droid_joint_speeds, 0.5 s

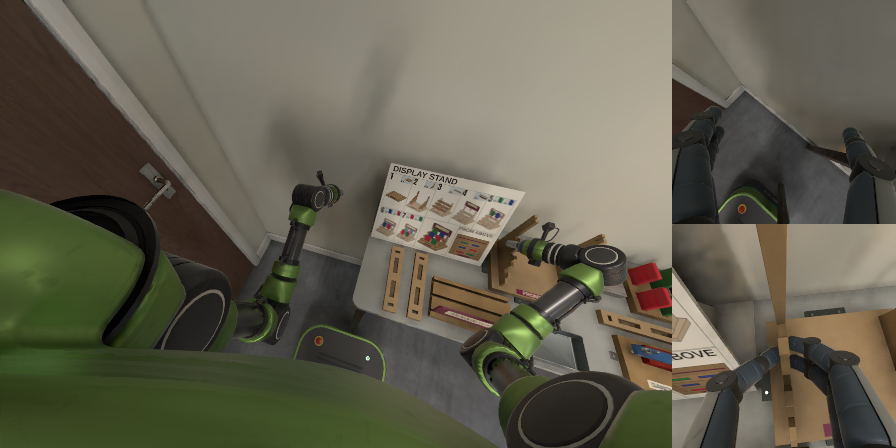R joints 38 19 93 51 -104 57, 597 -465 118, 57 -6 -82, -4 -100 4, 4, tips 0 -10 145, 12 10 146, -12 10 146. L joints -1 2 113 17 -67 113, 601 229 110, 47 33 -82, 57 -82 0, 126, tips 0 75 145, 12 -74 147, -12 -74 147. Torso joints 617. Base. Camera 99 19 808, 49 16 -86, 30 -95 0

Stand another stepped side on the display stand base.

[0.00, -0.01, -0.03, -0.01, 0.03, -0.03, 1.00, 0.000, 0.000, 0.000, 0.000, 0.000, 0.000, 0.000, 0.000, 0.000, 0.00, 0.00, 0.00, 0.00, 0.00, 0.00, 0.00, 0.000, 0.000, 0.000, 0.000, 0.000, 0.000, 0.000, 0.000, 0.000, 0.000, 0.000, 0.000, 0.000]
